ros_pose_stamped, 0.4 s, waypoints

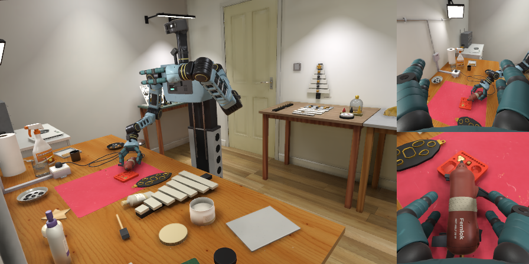R 459 -122 40, 61 47 -64, 61 -79 0, 77, tips 19 -46 131, 19 47 131, -19 47 131, -19 -47 131. L 529 228 512, 13 -99 -7, -99 -12 -3, 112, tips 19 66 131, 19 -66 131, -19 -66 131, -19 66 131. Base. Camera 1234 954 568, -77 -57 -29, -58 81 -7
right_pose: {position: {x: 0.4590, y: -0.1221, z: 0.0405}, orientation: {x: -0.857, y: -0.293, z: -0.401, w: 0.136}}
right_gripper: {position: 0.0774}
right_thumb: {thumb_x: 0.0186, thumb_y: -0.0463, thumb_z: 0.1309}
right_index: {index_x: 0.0186, index_y: 0.0473, index_z: 0.1312}
right_middle: {middle_x: -0.0186, middle_y: 0.0474, middle_z: 0.1312}
right_ring: {ring_x: -0.0186, ring_y: -0.0474, ring_z: 0.1311}
left_pose: {position: {x: 0.5290, y: 0.2278, z: 0.5117}, orientation: {x: 0.543, y: -0.490, z: 0.517, w: 0.444}}
left_gripper: {position: 0.1117}
left_thumb: {thumb_x: 0.0186, thumb_y: 0.0661, thumb_z: 0.1310}
left_index: {index_x: 0.0186, index_y: -0.0662, index_z: 0.1310}
left_middle: {middle_x: -0.0186, middle_y: -0.0662, middle_z: 0.1310}
left_ring: {ring_x: -0.0186, ring_y: 0.0662, ring_z: 0.1310}
base: {forward: 0.0000, left: 0.0000, turn_left: 0.000}

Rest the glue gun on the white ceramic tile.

right_pose: {position: {x: 0.4609, y: -0.1204, z: 0.0334}, orientation: {x: -0.857, y: -0.293, z: -0.402, w: 0.135}}
right_gripper: {position: 0.0764}
right_thumb: {thumb_x: 0.0186, thumb_y: -0.0463, thumb_z: 0.1310}
right_index: {index_x: 0.0186, index_y: 0.0463, index_z: 0.1312}
right_middle: {middle_x: -0.0186, middle_y: 0.0464, middle_z: 0.1312}
right_ring: {ring_x: -0.0186, ring_y: -0.0464, ring_z: 0.1311}
left_pose: {position: {x: 0.5288, y: 0.2279, z: 0.5118}, orientation: {x: 0.542, y: -0.490, z: 0.518, w: 0.444}}
